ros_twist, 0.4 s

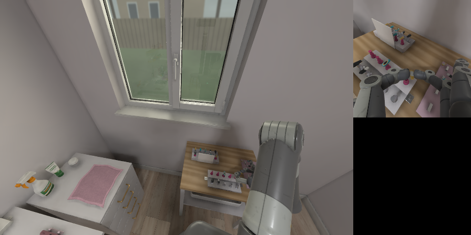R 554 -75 99, 61 54 -57, 68 -73 5, 7, tips 0 -17 158, 30 112 168, 0 13 160, -30 111 168. Base. Camera 21 187 891, 74 28 -62, 35 -94 0

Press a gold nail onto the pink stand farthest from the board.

twist: {linear: {x: 0.069, y: -0.013, z: 0.004}, angular: {x: -0.87, y: 0.50, z: 0.44}}
gripper: {position: 0.000}
thumb: {thumb_x: 0.000, thumb_y: 0.000, thumb_z: 0.000}
index: {index_x: 0.000, index_y: 0.000, index_z: 0.000}
middle: {middle_x: 0.000, middle_y: 0.000, middle_z: 0.000}
ring: {ring_x: 0.000, ring_y: 0.000, ring_z: 0.000}
cmd_vel: {linear: {x: 0.000, y: 0.000}, angular: {z: 0.000}}
